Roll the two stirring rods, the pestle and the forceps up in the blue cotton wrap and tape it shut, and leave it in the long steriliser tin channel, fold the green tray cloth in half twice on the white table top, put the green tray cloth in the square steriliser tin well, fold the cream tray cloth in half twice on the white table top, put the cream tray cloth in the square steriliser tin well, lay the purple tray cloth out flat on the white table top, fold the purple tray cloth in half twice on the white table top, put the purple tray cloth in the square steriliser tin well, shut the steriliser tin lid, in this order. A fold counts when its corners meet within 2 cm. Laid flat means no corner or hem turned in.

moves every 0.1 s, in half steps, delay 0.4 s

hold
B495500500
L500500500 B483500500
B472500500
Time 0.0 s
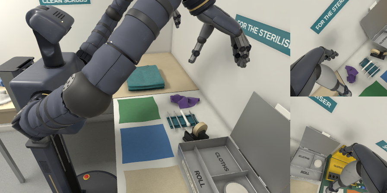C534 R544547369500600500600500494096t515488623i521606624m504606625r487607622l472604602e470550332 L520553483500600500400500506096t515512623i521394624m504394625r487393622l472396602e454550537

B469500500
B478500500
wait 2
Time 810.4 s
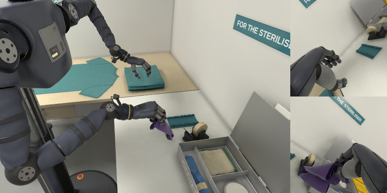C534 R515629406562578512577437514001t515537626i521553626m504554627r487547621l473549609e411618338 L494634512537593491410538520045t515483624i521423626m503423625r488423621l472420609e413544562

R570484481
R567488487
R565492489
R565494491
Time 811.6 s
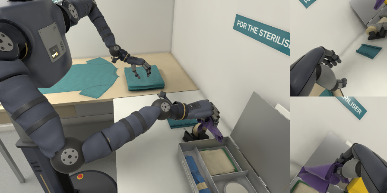C534 R562619393560579512577439515001t515537626i521553626m504553627r487547621l473549609e448601338 L494634512537593491410538520045t515483624i521423626m503423625r488423621l472420609e413544562

R534496495
R518496496
hold
hold
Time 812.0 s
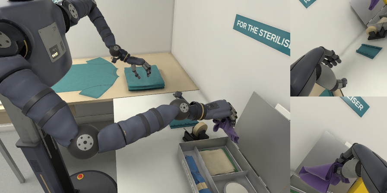C534 R576618392560579512577439515001t515537626i521553626m504553627r487547621l473549609e458595344 L494634512537593491410538520045t515483624i521423626m503423625r488423621l472420609e413544562

hold
hold
hold
hold
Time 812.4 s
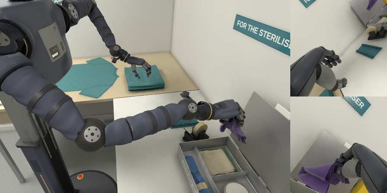C534 R581618391560579512577438515001t515537626i521553626m504553627r487547621l473549609e461592346 L494634512537593491410538520045t515483624i521423626m503423625r488423621l472420609e413544562

hold
hold
hold
hold
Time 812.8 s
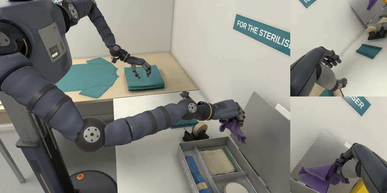C534 R581618391560579512577438515001t515537626i521553626m504553627r487547621l473549609e461592346 L494634512537593491410538520045t515483624i521423626m503423625r488423621l472420609e413544562

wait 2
R498500502500504500500
R498498504500508500500
R499496506500508500500
R499496506500510500500
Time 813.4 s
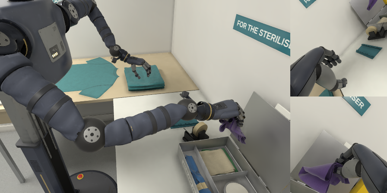C534 R581618391560579512577438515001t515537626i521553626m504553627r487547621l473549609e461592346 L494634512537593491410538520045t515483624i521423626m503423625r488423621l472420609e413544562

R498498504500510500500
R498498504500510500500
R498496504500510500500
R498496504500510500500
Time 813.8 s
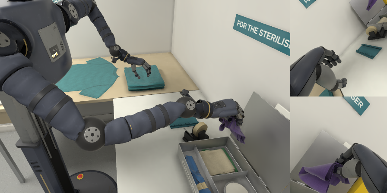C534 R581617391561579508578438511001t515537626i521553626m504553627r487547621l473549609e460594349 L494634512537593491410538520045t515483624i521423626m503423625r488423621l472420609e413544562

R499496506500510500500
R498498504500512500500
R496498504500512500500
R498496504500510500500
